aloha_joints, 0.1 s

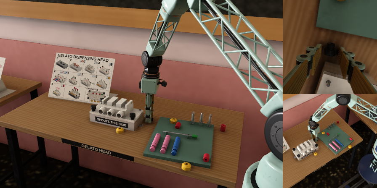R joints 44 55 92 1 33 126, 646 -590 33, 1 0 -100, -16 99 0, 44. Torso joints 229. Base. Camera 206 712 765, 32 -86 -40, -93 -36 2
[0.766, 0.963, 1.605, 0.012, 0.572, 2.204, 0.25, 0.229, 0.000, 0.000, 0.000]

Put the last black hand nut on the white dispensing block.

[0.766, 0.963, 1.604, 0.012, 0.572, 2.205, 0.13, 0.229, 0.000, 0.000, 0.000]
